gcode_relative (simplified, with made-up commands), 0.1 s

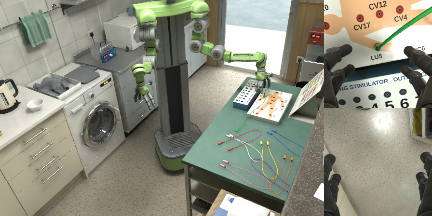R 397 -342 1011, -2 3 -100, 87 48 0, 126, tips 18 -74 147, 18 74 147, -18 74 147, -18 -74 147. L 420 558 905, 19 10 -98, 47 -88 0, 79, tips 18 47 147, 18 -48 147, -18 -48 147, -18 48 147. Base. Camera 2033 -578 2111, -80 17 -57, 27 96 -9

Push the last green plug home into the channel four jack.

T2 G91 G1 X-0.7 Y-0.3 Z2.8 A0.0 B0.0 C0.0 S79.6
